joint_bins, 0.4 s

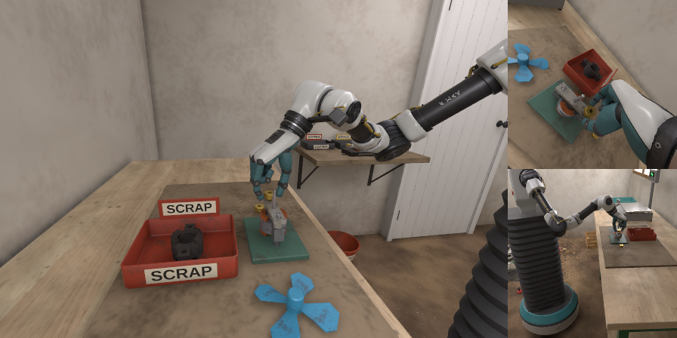R joints 11 44 107 34 -79 20, 484 -435 102, -1 0 -100, 99 -15 -1, 17, tips 16 24 124, 15 69 125, 6 44 74, -10 41 66, -21 39 60. Torso joints 423. Base. Camera 759 -69 307, -51 -80 -31, -85 53 2

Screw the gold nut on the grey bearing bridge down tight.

127 142 122 166 142 88 45 128 128 128 128 128 128 128 128 128 128 128 128 128 128 128 128 128 128 128
